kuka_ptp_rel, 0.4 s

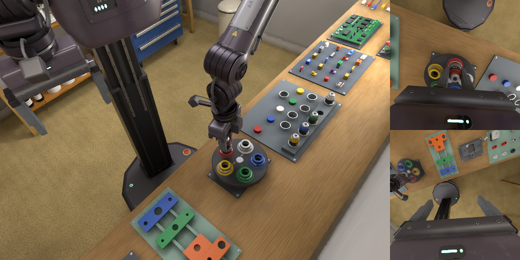R joints -28 136 49 123 -74 38 159, 394 -206 1258, 0 0 -100, 0 -100 0, 110. L joints 93 25 -125 101 -56 -4 12, 422 107 940, 0 0 -100, -46 89 0, 27. Torso joints 883. Base. Camera 813 -184 1581, -58 29 -76, 55 83 -10

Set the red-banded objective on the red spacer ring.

R: PTP_REL {A1 -0.17, A2 -0.04, A3 -0.07, A4 0.07, A5 0.14, A6 -0.22, A7 0.08}
L: PTP_REL {A1 0.03, A2 -0.18, A3 -0.38, A4 -0.27, A5 0.45, A6 0.14, A7 -46.96}
L: GRIP(0.1)
SET_torso({t1 1.4})
